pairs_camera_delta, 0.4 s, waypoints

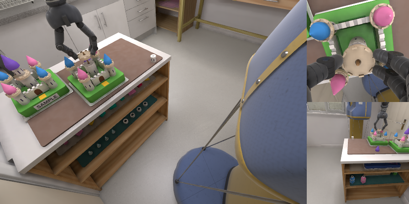R -303 -215 592, 7 62 78, 86 -44 27, 49, tips 0 -37 176, 15 34 178, -15 36 178. Camera 1305, -6 -61 -79

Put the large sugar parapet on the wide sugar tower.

position x=+2 y=+21 z=+27 rotation rx=-0.1 ry=-0.1 rz=+0.1 grip=-14 thumb thumb_x=+0 thumb_y=+10 thumb_z=-2 index index_x=+0 index_y=-7 index_z=-1 middle middle_x=+0 middle_y=-7 middle_z=-2
